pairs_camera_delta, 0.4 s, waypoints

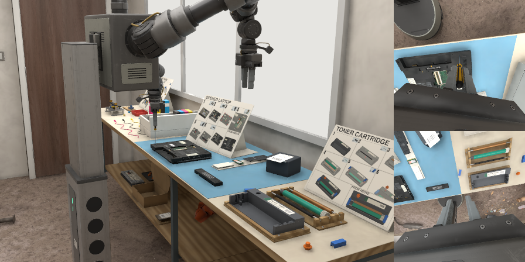R 194 -176 1617, 0 97 24, 48 21 -85, 30. L -222 -42 2253, 0 97 24, -11 -24 96, 14. Base. Camera 1457, 0 -97 -24

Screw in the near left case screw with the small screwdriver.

R: position x=+0 y=+0 z=+0 | L: position x=+0 y=+4 z=+1 rotation rx=+0.1 ry=-7.3 rz=-1.8 grip=-14 | base forward=+0 left=+0 turn_left=+0.0
